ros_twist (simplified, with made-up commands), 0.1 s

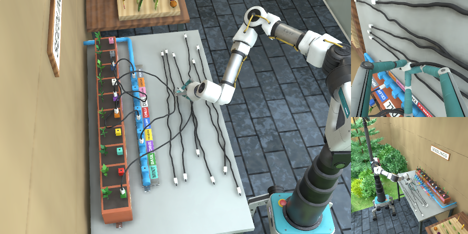R 609 -414 851, 37 -62 -70, 25 79 -56, 11, tips 0 -13 198, -8 6 193, -13 3 198. Base. Camera 644 887 2294, 0 -62 -78, -100 0 0

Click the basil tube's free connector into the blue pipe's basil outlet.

twist: {linear: {x: 0.000, y: 0.000, z: 0.000}, angular: {x: 0.00, y: 0.00, z: 0.00}}
gripper: {position: 0.046}
thumb: {thumb_x: 0.000, thumb_y: 0.000, thumb_z: 0.000}
index: {index_x: 0.000, index_y: 0.000, index_z: 0.000}
middle: {middle_x: 0.000, middle_y: 0.000, middle_z: 0.000}
cmd_vel: {linear: {x: 0.000, y: 0.000}, angular: {z: 0.00}}
